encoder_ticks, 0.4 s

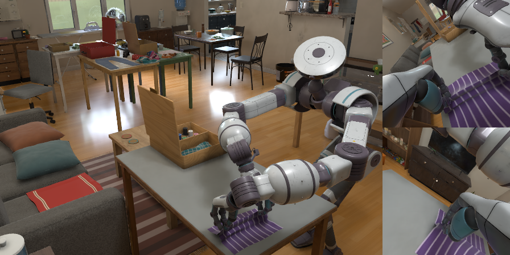R joints 121 -4 -84 63 105 -63 -40, 739 360 59, 0 0 -100, -21 98 0, 0, tips 22 55 150, 29 72 153, 6 69 152. L joints 124 43 -86 49 123 -79 -77, 921 388 59, 1 0 -100, -20 98 0, 0, tips 22 -53 151, 30 -69 154, 6 -67 152. Torso joints 262. Base. Camera 1440 1294 915, -36 -84 -40, -91 41 -3
3426,1999,1093,2763,3240,1329,1589,0,22,55,150,29,72,153,6,69,152,3454,2543,1068,2609,3446,1150,1176,0,22,-53,151,30,-69,154,6,-67,152,262,0,0,2048

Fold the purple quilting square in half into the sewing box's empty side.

3441,2005,1092,2768,3254,1324,1591,0,23,65,146,29,63,150,6,68,152,3464,2539,1072,2611,3443,1143,1187,0,23,-66,146,29,-57,149,6,-66,152,263,0,0,2048
